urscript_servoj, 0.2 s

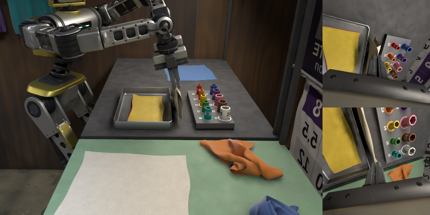R joints 94 27 -82 63 85 -87 -78, 611 -170 142, 22 10 -97, 88 40 25, 2. L joints 117 -1 -119 68 -67 74 -5, 535 -4 141, 23 10 -97, 88 40 25, 2. Torso joints 368. Base. Camera 949 -1087 507, -36 83 -42, 92 40 1
servoj([1.6339, 0.4754, -1.4228, 1.1036, 1.4887, -1.5115, -1.3694]) # right
rq_move(250) # right
servoj([2.0458, -0.0093, -2.0827, 1.1860, -1.1775, 1.2990, -0.0920]) # left
rq_move(250) # left
set_torso([0.368])
set_base([0.000, 0.000, 0.0000])

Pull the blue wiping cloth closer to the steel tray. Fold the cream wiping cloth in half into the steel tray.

servoj([1.6127, 0.5483, -1.4180, 1.2270, 1.4766, -1.4930, -1.3203]) # right
servoj([2.0607, -0.0090, -2.0873, 1.2600, -1.1932, 1.2717, -0.0241]) # left
rq_move(249) # left
set_base([0.000, 0.000, -0.0001])
